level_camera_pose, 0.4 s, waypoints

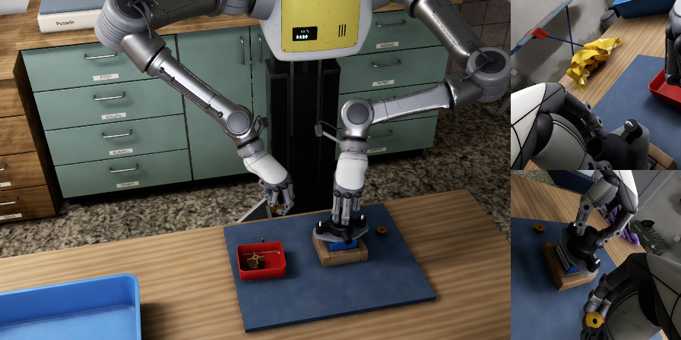R 22 936 1121, 0 100 0, 73 0 -69, 17, tips 16 33 133, 26 64 135, 7 68 135, -11 47 60. L 174 925 1071, 0 100 0, 18 0 98, 24, tips 15 -29 134, 27 -70 135, 6 -70 135, -12 -47 60. Base. Camera 1061, -2 59 80, 100 3 0
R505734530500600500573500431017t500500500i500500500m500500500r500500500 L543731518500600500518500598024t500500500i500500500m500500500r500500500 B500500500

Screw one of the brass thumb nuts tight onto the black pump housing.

R518729522500600500573500432001t498526490i498489496m499484492 L551723521500600500517500599053t498513500i499484500m500484500r501504509
